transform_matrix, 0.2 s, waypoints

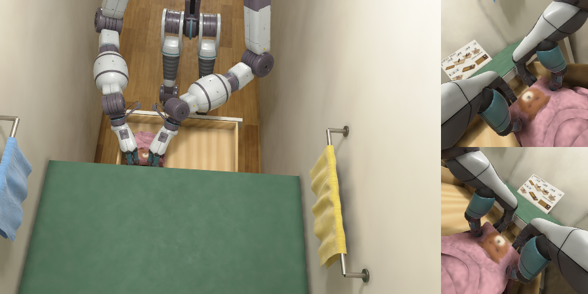R 565 -215 733, 20 8 -98, 92 33 22, 39, tips 21 27 153, 30 87 154, 6 86 154. L 567 -110 734, 20 -8 -98, -92 33 -21, 36, tips 21 -29 153, 30 -86 155, 6 -85 154. Base. Camera 1339 0 2385, -46 9 -88, -2 99 11
right matrix: -0.345 0.917 0.203 0.565 0.939 0.335 0.083 -0.215 0.008 0.219 -0.976 0.733; gripper: 0.039; thumb: 0.021 0.027 0.153; index: 0.030 0.087 0.154; middle: 0.006 0.086 0.154
left matrix: -0.339 -0.919 0.201 0.567 -0.941 0.331 -0.075 -0.110 0.003 -0.215 -0.977 0.734; gripper: 0.036; thumb: 0.021 -0.029 0.153; index: 0.030 -0.086 0.155; middle: 0.006 -0.085 0.154
base: 0.000 0.000 0.000

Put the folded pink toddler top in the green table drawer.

right matrix: -0.345 0.915 0.208 0.563 0.939 0.335 0.083 -0.214 0.006 0.224 -0.975 0.736; gripper: 0.024; thumb: 0.022 0.041 0.151; index: 0.030 0.082 0.153; middle: 0.006 0.084 0.153
left matrix: -0.345 -0.915 0.209 0.566 -0.939 0.336 -0.076 -0.110 -0.001 -0.222 -0.975 0.737; gripper: 0.019; thumb: 0.022 -0.043 0.151; index: 0.030 -0.082 0.153; middle: 0.006 -0.082 0.154
